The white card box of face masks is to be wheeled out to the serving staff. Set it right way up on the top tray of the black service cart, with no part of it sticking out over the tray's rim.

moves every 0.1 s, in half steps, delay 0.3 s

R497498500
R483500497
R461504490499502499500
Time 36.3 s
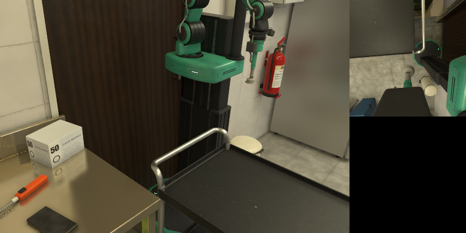C526 R576597536500600500427499568040e533489591

R434508482
R415508476496502498500
R401512472496504498500
R394512471
R391514471496504501500
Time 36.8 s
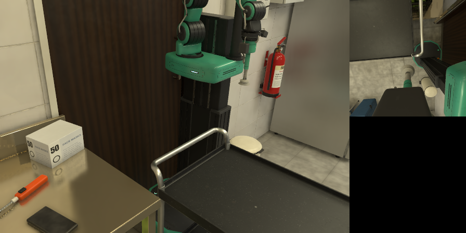C526 R569598534500600500427500569040e530488591

R391514471494504503500
R391516473494504503500
R390514476496502504500
R388516476496502504500
R392516478496504504500
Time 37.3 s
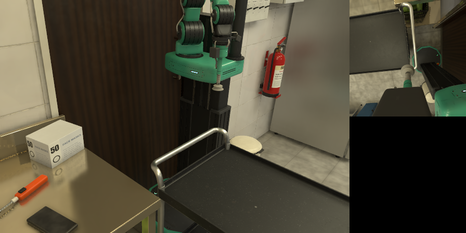C526 R540602527502600496430504571040e523487593

R390516479494504505500
R389516480494504505500
R390518482497504506500
R389518483497504506500
R390518485496504507500
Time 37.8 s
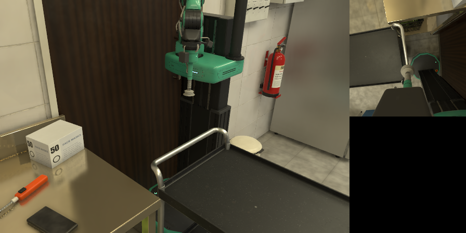C526 R512606521500600493432505573040e517488589

R389520486
R390520487497504506500
R390520490497504506500
R390520493496504507500
R391520495497504508500
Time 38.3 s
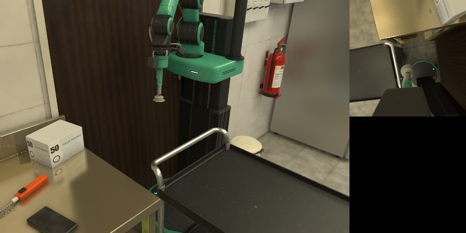C526 R483611517497599490434505575040e508492582

R391520497498504507500
R391520497498504507500
R391522497497504506500
R391522500497504506500
R391522503498504507500
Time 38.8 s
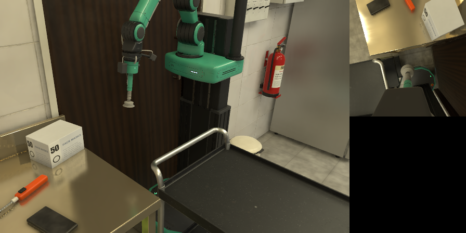C526 R455617515493599489437504577040e496498574

R391522506498504507500
R392524507498504507500
R394524509497504506500
R392524510498504507500
R393522512498504507500
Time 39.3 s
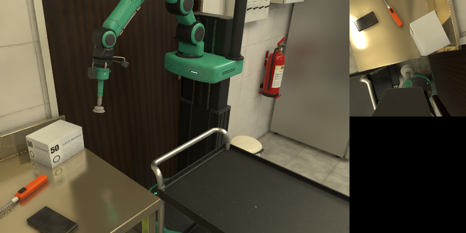C526 R429622514489599488439503579040e481508570

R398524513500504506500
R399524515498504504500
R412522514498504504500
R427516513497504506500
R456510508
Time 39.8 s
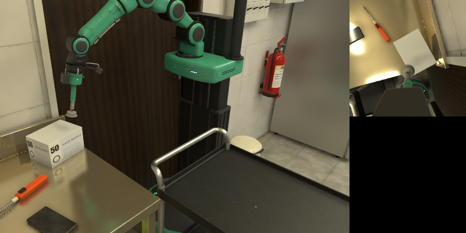C526 R399630517484598488442501581040e466522568

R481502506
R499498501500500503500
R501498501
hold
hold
